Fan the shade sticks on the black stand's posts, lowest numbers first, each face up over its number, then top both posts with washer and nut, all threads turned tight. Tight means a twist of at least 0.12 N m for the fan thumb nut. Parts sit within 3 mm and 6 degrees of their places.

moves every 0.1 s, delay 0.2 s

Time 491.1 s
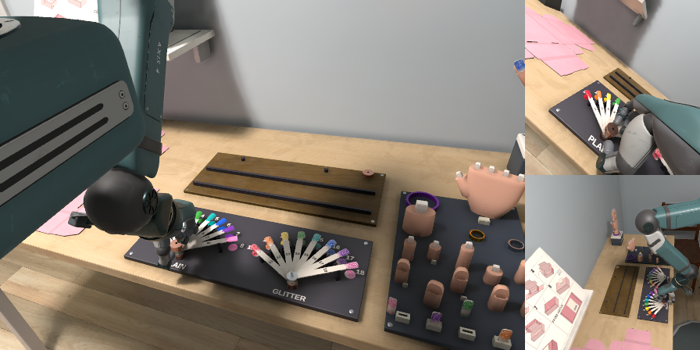C534 R457611362489599503531501595018t516524606i517570607m506543574e466487382

R507479503500503500500
R522480511500507499500i500501500
R537488519500511499500
R547494524499513499500
R549498525499513499500
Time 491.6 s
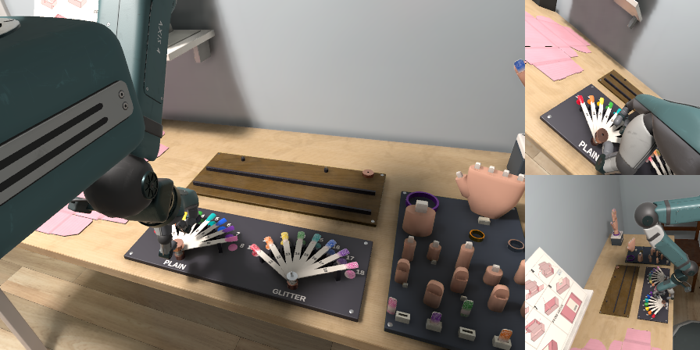C534 R465604366490599504540500592020t516522606i517572607m506543574e474476380

R550499525500511498500
R550499524500509498500
R550499524499508498500
R550500524499507498500
R550500525499506498500
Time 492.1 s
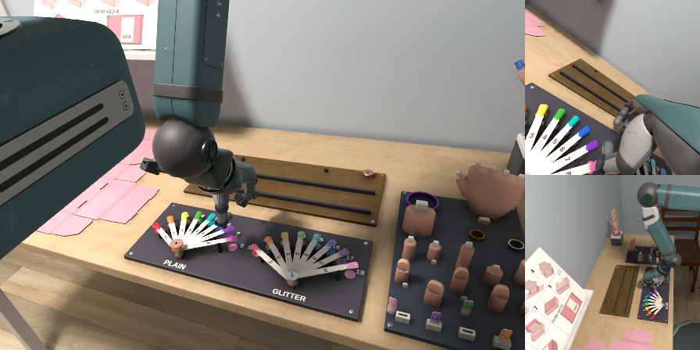C534 R488603378493600504555500583020t516522606i517572607m506543574e492466372

R550500525499506498500
R550499524499505498500
R549499524499504498500
R549499524499504498500
R549499524499504498500
